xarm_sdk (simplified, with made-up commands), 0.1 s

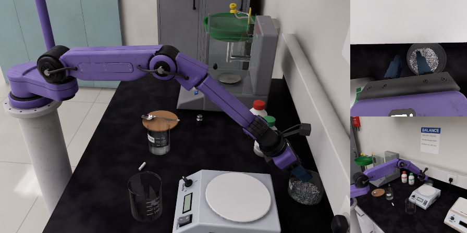R 783 -91 48, 68 12 -72, 18 -98 0, 40. Camera 515 -806 686, -9 83 -56, 99 11 -1
arm.set_servo_cartesian([783.0, -91.2, 48.5, 180.0, -43.9, 10.3])
arm.set_gripper_position(365)

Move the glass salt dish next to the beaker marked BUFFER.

arm.set_servo_cartesian([786.2, -91.1, 45.0, 179.9, -44.0, 10.3])
